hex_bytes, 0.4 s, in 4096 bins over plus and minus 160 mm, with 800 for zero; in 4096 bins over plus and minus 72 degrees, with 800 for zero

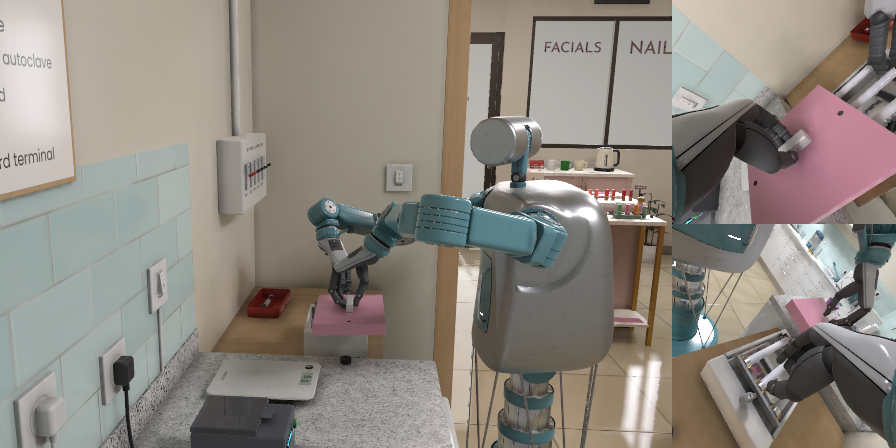R 16 507 1597, 0 100 -1, 34 -1 -94, 30, tips 15 25 124, 21 69 125, 4 70 125. L 36 464 1371, 1 100 -2, 100 -1 -5, 12, tips 15 -33 124, 21 -60 125, 4 -60 125. Base. Camera 1508, 0 20 98, 100 -1 0

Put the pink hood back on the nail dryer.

A034AF81D809805667AFB800800800800800800800800800CB56FC7EF8087FF7EEFFF800800800800800800800800800800800800
